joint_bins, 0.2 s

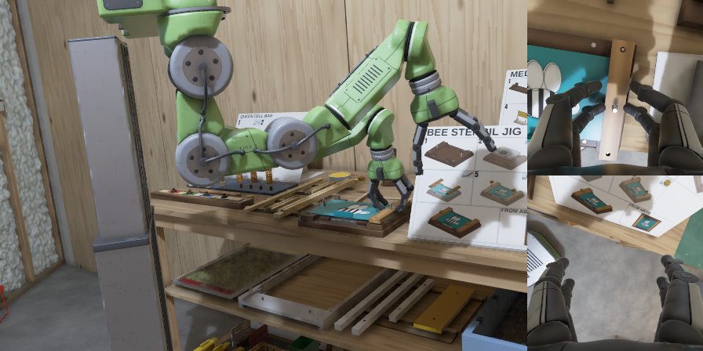R joints 0 -6 87 50 55 -142 83, 580 -198 246, 34 0 -94, 83 -47 30, 126, tips 18 -74 147, 18 74 147, -18 74 147, -18 -74 147. L joints -13 -2 59 49 126 120 -72, 580 135 56, 20 18 -96, 74 -67 3, 38, tips 19 27 147, 18 -27 146, -18 -21 145, -18 21 145. Torso joints 748. Base. Camera 33 -1184 461, 14 97 -20, 98 -17 -10

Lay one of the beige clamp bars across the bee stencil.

128 128 128 128 128 128 128 255 128 128 128 128 128 128 128 128 128 128 128 128 128 128 128 128 128 128 128 83 128 128 128 128 128 128 128 126 129 128 130 129 128 128 128 128
